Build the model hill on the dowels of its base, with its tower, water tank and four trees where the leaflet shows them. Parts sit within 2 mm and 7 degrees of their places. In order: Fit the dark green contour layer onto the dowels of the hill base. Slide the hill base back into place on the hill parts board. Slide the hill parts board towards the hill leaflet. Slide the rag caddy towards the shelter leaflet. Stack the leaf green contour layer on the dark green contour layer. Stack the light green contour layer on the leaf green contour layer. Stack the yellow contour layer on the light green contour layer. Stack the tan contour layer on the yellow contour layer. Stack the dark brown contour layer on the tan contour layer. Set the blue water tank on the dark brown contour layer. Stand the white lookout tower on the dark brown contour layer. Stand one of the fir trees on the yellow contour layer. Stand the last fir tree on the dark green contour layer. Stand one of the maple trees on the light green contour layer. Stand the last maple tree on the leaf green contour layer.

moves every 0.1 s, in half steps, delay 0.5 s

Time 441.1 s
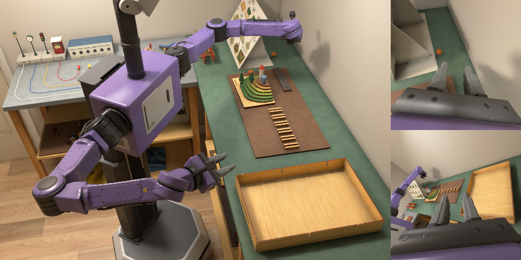C542 R510710448570531564552540424030e389707421 L602753696514565574597507475036e510716658

hold
L498500511
hold
hold
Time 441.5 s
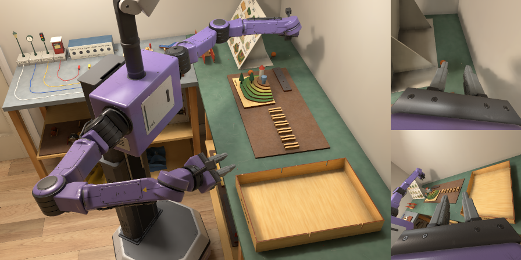C542 R510710448570531564552540424030e389707421 L599756713508564577599506485036e513716655

hold
hold
R500508500e500508500 L500508500e500512500
R500522500e500524500 L500522500e500526500
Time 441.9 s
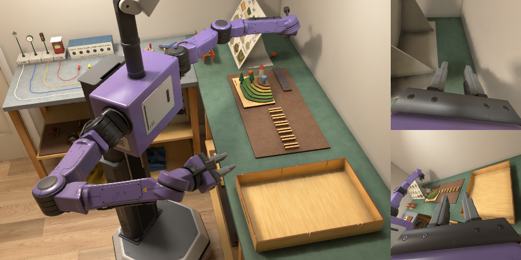C542 R510710448570531564552540424030e389707421 L599756717506563577599506487036e513716655

R500542500e500542500 L500542500e500546500
R500560500e500558500 L500560500e501558498
R500576500e498566499 L500576500e501566498
R500574500e498566499 L500572500e501564498
R500566500e498560499 L500566500e501560498
R500554500e500554500 L498554499e500554500
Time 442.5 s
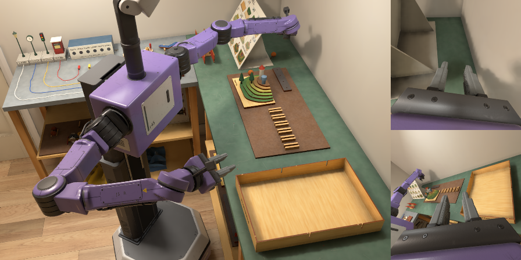C542 R510711448570531564552540424030e389710421 L599758717506563577599506487036e514719655

R498550499e500550500 L498550499e500550500
R498548499e500548500 L500546500e500548500
R498546499e500548500 L500546500e500548500
R500544500e500546500 L500544500e500548500
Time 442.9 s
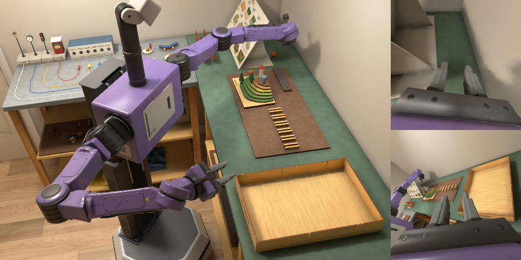C542 R511722448570531564552540424030e389719421 L599769717506563578599506487036e514729655

R500534500e502544501 L500534500e500546500
hold
hold
hold
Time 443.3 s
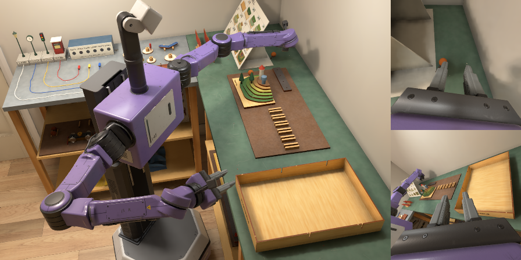C542 R510730448570531564552540424030e389727421 L599776717506563577599506487036e514736655

hold
hold
L489512510
L476522523
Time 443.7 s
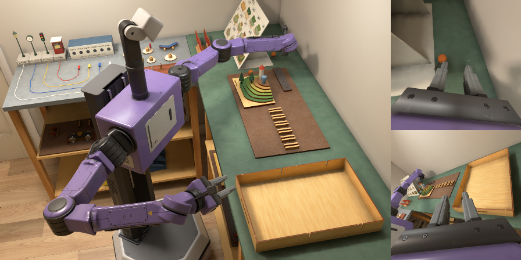C542 R510734448570531564552540424030e389732421 L599781717506563577599506487036e514742655

L463534536
L456540544
L459542547500502500500
L463542545
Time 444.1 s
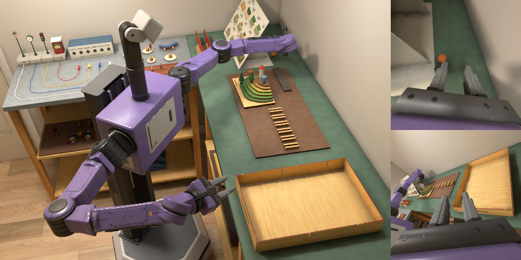C542 R510735448570531564552540424030e389732421 L599781717506563577599506487036e513742655

L472538541
L479532534
L488520523
hold
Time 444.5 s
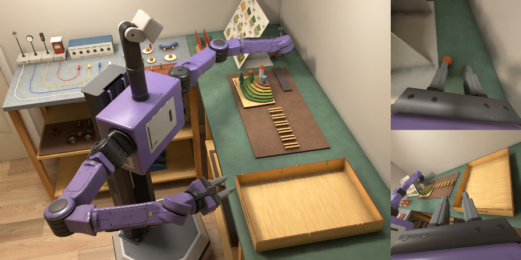C542 R510735448570531564552540424030e389732421 L593787723507563578599506487036e509742658

hold
hold
hold
L500506507
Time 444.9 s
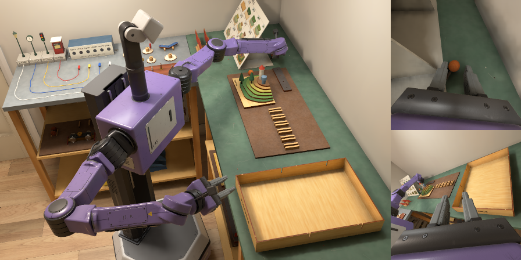C542 R510735448570531564552540424030e389732421 L589792729507563578599506486036e507743660

L502512513
L502516520
L502518523
L502518523499502497500
L502516520
L500510514
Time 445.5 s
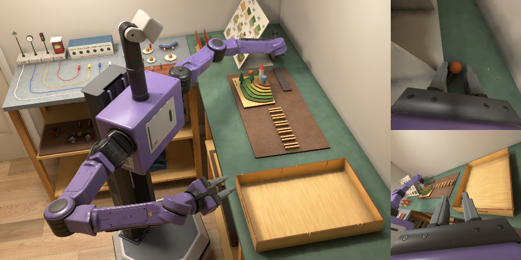C542 R510735448570531564552540424030e389732421 L589793730507563578599506486036e508743659

hold
L500502504500500500500
hold
hold
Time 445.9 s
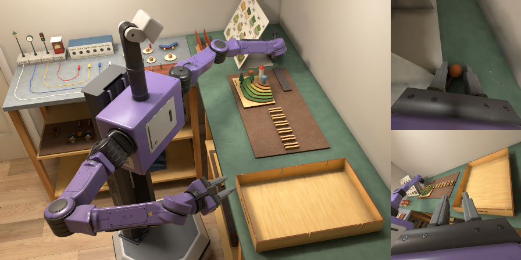C542 R510735448570531564552540424030e389732421 L589795733507563577599505486036e510744658

L500500500500500500485
hold
hold
hold
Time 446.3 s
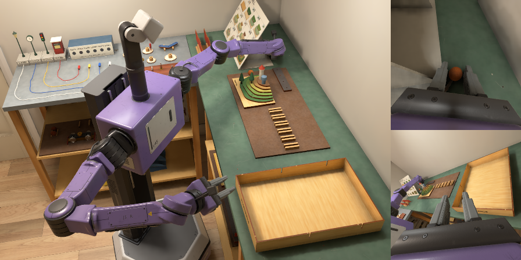C542 R510735448570531564552540424030e389732421 L589796735508563577599505486036e511744657

L501498498500500500493
L500486496500500500504
L502472489
L506458475
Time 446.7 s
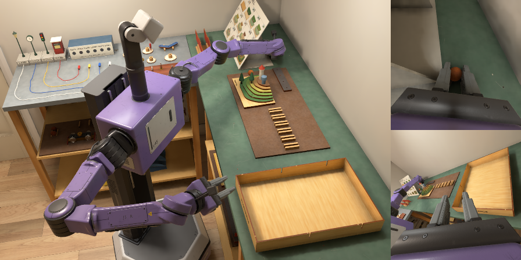C542 R510735448570531564552540424030e389732421 L589796735508563577599505486025e511744657

L511448460
L520444444
L528444435
L535446428
L539450423
L537458429
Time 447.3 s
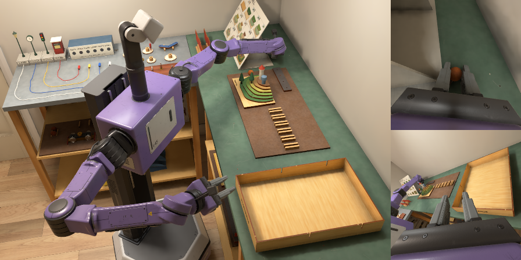C542 R510735448570531564552540424030e389732421 L590793733508563577599505485025e509743658

L530466441
L522476462
hold
L505494492
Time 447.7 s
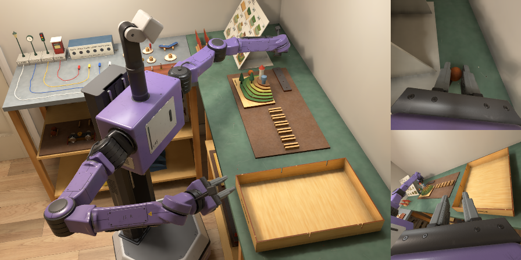C542 R510735448570531564552540424030e389732421 L594785723508563577599505485025e509742658

hold
hold
hold
L502482478500504500500
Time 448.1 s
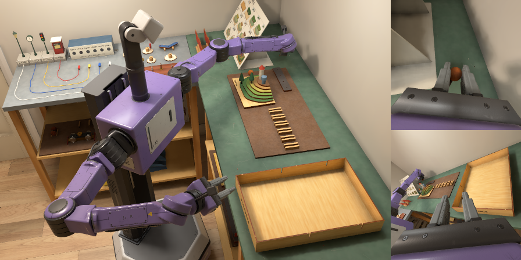C542 R510735448570531564552540424030e389732421 L598779714508563577599505486025e512741656

L505464454500508500500
L509442428501514498500
L509430409501518498500
L511424396501524498500
L510428386501528498500
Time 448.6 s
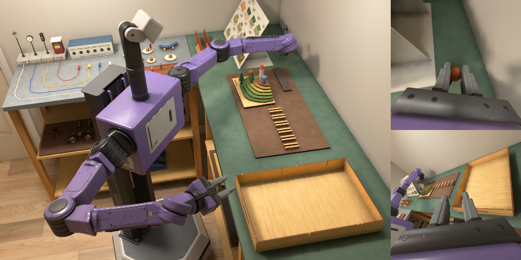C542 R510735448570531564552540424030e389732421 L599779714508563577599505486025e512741656

L509438376501534498500
L506450365502540497500
L504462357502546497500
L504472349502550497500
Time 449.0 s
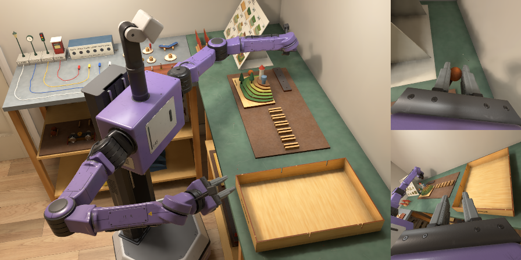C542 R510735448570531564552540424030e389732421 L600771704514563577598504479025e508740659

L503480347502552497500
L502486346502554497500
L500490345502554497500
L497494342502554497500
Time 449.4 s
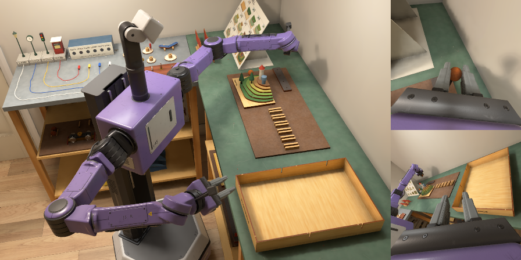C542 R510735448570531564552540424030e389732421 L602762685528562573592503462025e504740662

L495498341502554497500
L493500340502552497500
L489506340501550498500
L485510342501548498500
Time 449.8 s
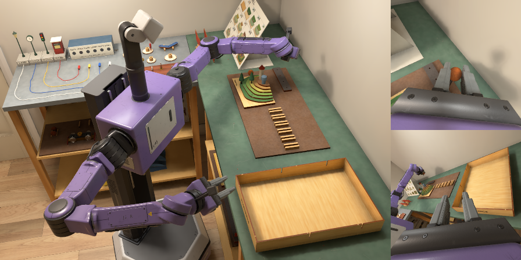C542 R510735448570531564552540424030e389732421 L602759663548560564579502439025e501741663

L482514343501546498500
L478516345501544498500
L476520349502542497500
L474522349502540497500
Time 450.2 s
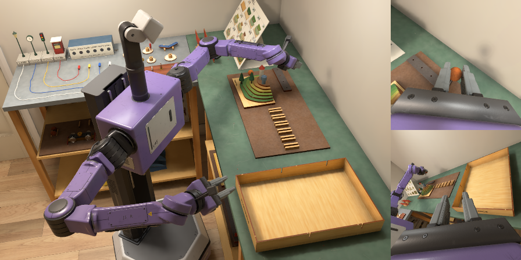C542 R510735448570531564552540424030e389732421 L601758639565558550560502420025e501741663

L473526351501538498500
L471526350501538498500
L470528352501536498500e552496462
L469528353501536498500e554500458
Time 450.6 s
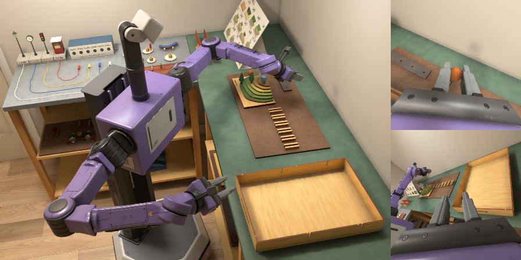C542 R510735448570531564552540424030e389732421 L599760616575557534540502408025e505740661

L469528356499536497500e556504452
L470526363499534497500
L473522384499528497500
L479516409501522498500
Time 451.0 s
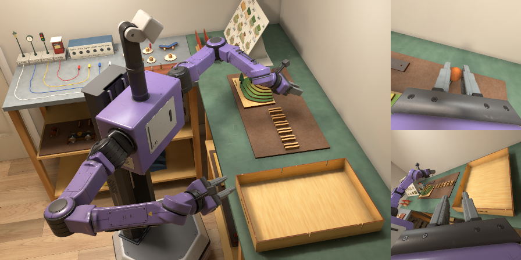C542 R510735448570531564552540424030e389732421 L595763594581555519521503402025e512739656

L487510442501514498500
L493506470500508500500
hold
hold
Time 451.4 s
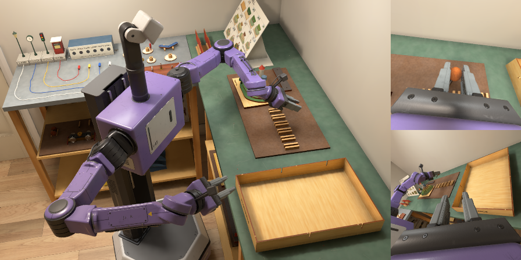C542 R510735448570531564552540424030e389733421 L590767572584554505504503400025e520740649

L500500500
hold
B499500501
B491500505
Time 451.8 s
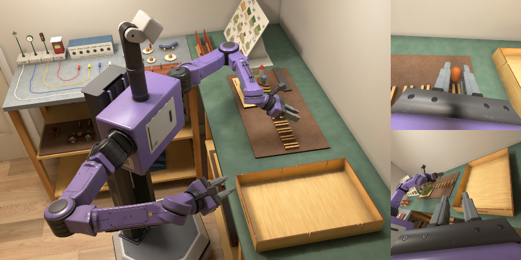C542 R510735448570531564552540424030e389733421 L588769563584553498496503400025e522740646

B476500513
B459499523
R490494508 L490492508 B448498531
B445498532
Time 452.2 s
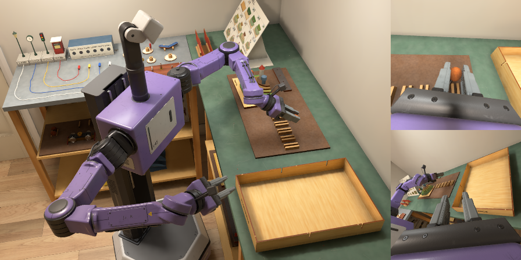C542 R510735448570531564552540424030e389733421 L588769563584554498496503400025e522740646

B450499527
B462499520
B480499511
R506504495 L506504495
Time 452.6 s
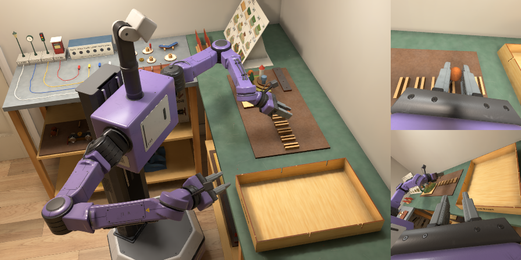C542 R504735459567530568555540427030e384733426 L575769578584554503501503400025e505740657

hold
hold
hold
R493496502
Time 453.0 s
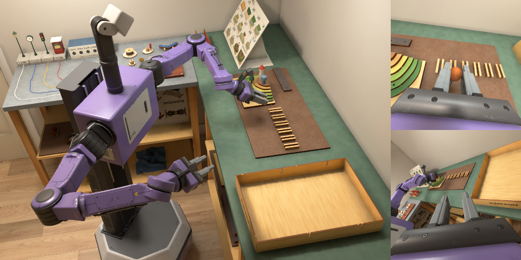C542 R494734472563530572560540431030e378733431 L558768595584553507507503400025e484740670

hold
hold
L499522502
L494544508
